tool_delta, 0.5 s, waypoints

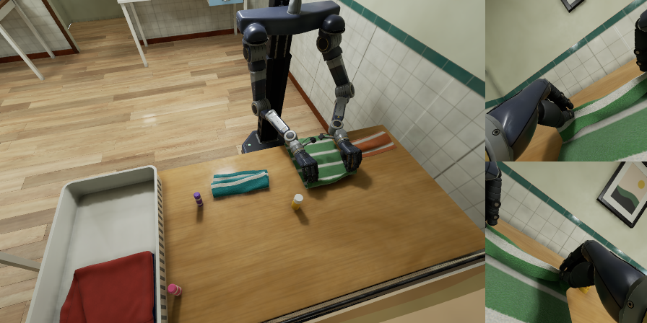R 332 879 544, 27 67 -69, 18 -74 -65, 0, tips 15 39 125, 21 53 126, 3 52 127, -13 47 122, -28 49 110. L 509 870 594, 10 66 -74, -17 75 64, 0, tips 17 -37 125, 22 -52 126, 4 -50 126, -12 -47 122, -28 -49 109. Base. Camera 1733, -1 80 59, 100 1 0

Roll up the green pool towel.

R500496499499500500501t504532484i499482492m502488493r500501500 L500505495500499501500t502467484i496521490m501510495r500499500l500500500 B500500500
